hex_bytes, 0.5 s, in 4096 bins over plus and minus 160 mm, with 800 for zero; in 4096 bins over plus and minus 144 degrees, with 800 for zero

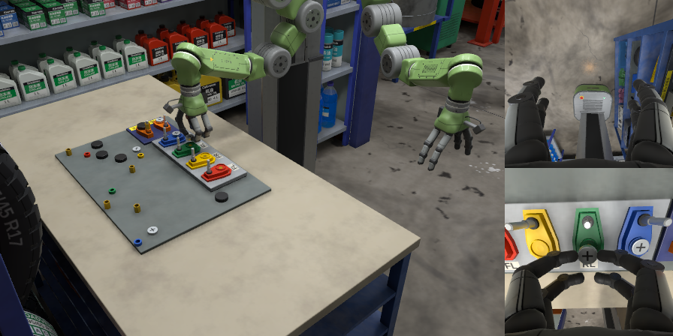R -188 761 1318, 0 100 0, -62 0 78, 23, tips 19 -21 131, 18 18 131, -18 15 130, -18 -15 130. L 534 750 1176, 0 100 0, -86 0 -51, 126, tips 18 74 147, 18 -74 147, -18 -74 147, -18 74 147. Base. Camera 826, -1 55 83, 100 1 0

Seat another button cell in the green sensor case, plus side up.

7FD8078537FF8007F7D87800800800800800800800800800800800800800800800800800800000800800800800800800800800800800800800800800800
